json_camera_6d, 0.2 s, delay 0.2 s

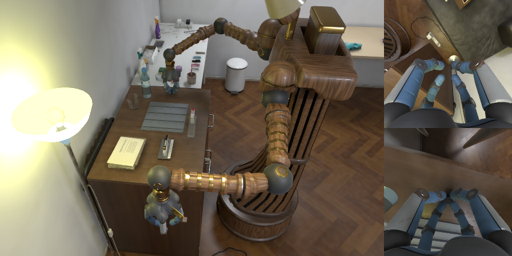R -149 -275 2082, 0 75 67, 80 40 -45, 21, tips 0 -20 178, 20 0 178, 0 20 178, -20 0 178. L -108 376 1145, 1 74 67, 3 67 -74, 33, tips 0 26 179, 26 0 179, 0 -26 178, -27 0 179. Base. Camera 2062, 0 -74 -67
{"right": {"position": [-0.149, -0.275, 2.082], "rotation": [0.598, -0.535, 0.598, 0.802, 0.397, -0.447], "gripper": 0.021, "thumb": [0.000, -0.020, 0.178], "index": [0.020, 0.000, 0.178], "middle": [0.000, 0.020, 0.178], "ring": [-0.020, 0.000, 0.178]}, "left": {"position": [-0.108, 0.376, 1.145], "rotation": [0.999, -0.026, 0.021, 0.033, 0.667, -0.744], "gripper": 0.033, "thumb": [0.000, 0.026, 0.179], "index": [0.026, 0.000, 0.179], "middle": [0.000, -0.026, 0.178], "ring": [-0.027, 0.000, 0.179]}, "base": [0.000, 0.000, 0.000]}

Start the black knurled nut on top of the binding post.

{"right": {"position": [-0.149, -0.312, 2.036], "rotation": [0.534, -0.563, 0.630, 0.845, 0.356, -0.399], "gripper": 0.006, "thumb": [0.000, -0.017, 0.176], "index": [0.015, 0.000, 0.175], "middle": [0.000, 0.015, 0.175], "ring": [-0.015, 0.000, 0.176]}, "left": {"position": [-0.108, 0.376, 1.145], "rotation": [0.999, -0.026, 0.021, 0.033, 0.667, -0.744], "gripper": 0.033, "thumb": [0.000, 0.026, 0.179], "index": [0.026, 0.000, 0.179], "middle": [0.000, -0.026, 0.178], "ring": [-0.027, 0.000, 0.179]}, "base": [0.000, 0.000, 0.000]}
